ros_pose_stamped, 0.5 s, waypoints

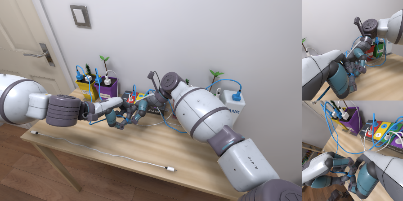R 717 -107 109, -83 36 -43, 56 54 -63, 1, tips 25 43 133, 30 72 136, 9 56 78. L 724 -99 117, 14 -46 -88, -97 10 -21, 0, tips 24 -43 133, 27 -70 135, 9 -56 84. Base. Camera 357 -289 578, 74 18 -65, 25 -97 2
right_pose: {position: {x: 0.7174, y: -0.1071, z: 0.1094}, orientation: {x: -0.472, y: -0.700, z: 0.098, w: 0.527}}
right_gripper: {position: 0.0010}
right_thumb: {thumb_x: 0.0249, thumb_y: 0.0426, thumb_z: 0.1334}
right_index: {index_x: 0.0295, index_y: 0.0720, index_z: 0.1357}
right_middle: {middle_x: 0.0089, middle_y: 0.0562, middle_z: 0.0784}
left_pose: {position: {x: 0.7239, y: -0.0987, z: 0.1168}, orientation: {x: 0.634, y: -0.733, z: 0.226, w: 0.098}}
left_gripper: {position: 0.0004}
left_thumb: {thumb_x: 0.0241, thumb_y: -0.0427, thumb_z: 0.1327}
left_index: {index_x: 0.0271, index_y: -0.0704, index_z: 0.1353}
left_middle: {middle_x: 0.0087, middle_y: -0.0565, middle_z: 0.0838}
base: {forward: 0.0000, left: 0.0000, turn_left: 0.000}

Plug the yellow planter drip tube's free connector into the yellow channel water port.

right_pose: {position: {x: 0.7314, y: -0.1311, z: 0.0937}, orientation: {x: -0.472, y: -0.701, z: 0.098, w: 0.526}}
right_gripper: {position: 0.0151}
right_thumb: {thumb_x: 0.0248, thumb_y: 0.0330, thumb_z: 0.1334}
right_index: {index_x: 0.0264, index_y: 0.0827, index_z: 0.1347}
right_middle: {middle_x: 0.0089, middle_y: 0.0545, middle_z: 0.0884}
left_pose: {position: {x: 0.7236, y: -0.0981, z: 0.1180}, orientation: {x: 0.634, y: -0.733, z: 0.226, w: 0.098}}
left_gripper: {position: 0.0001}
left_thumb: {thumb_x: 0.0261, thumb_y: -0.0537, thumb_z: 0.1278}
left_index: {index_x: 0.0295, index_y: -0.0594, index_z: 0.1296}
left_middle: {middle_x: 0.0087, middle_y: -0.0568, middle_z: 0.0787}
base: {forward: -0.0004, left: -0.0006, turn_left: 0.000}
